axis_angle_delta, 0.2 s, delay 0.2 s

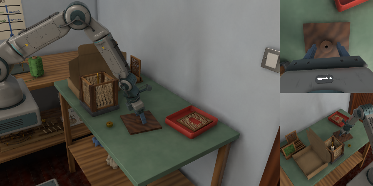R 623 -207 34, 33 -5 -94, -15 -99 0, 70. Base. Camera 24 -1081 720, 50 74 -46, 84 -55 3

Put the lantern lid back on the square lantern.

position: 0.0 0.0 -0.6; rotation: -0.09 -1.00 0.03 0.1
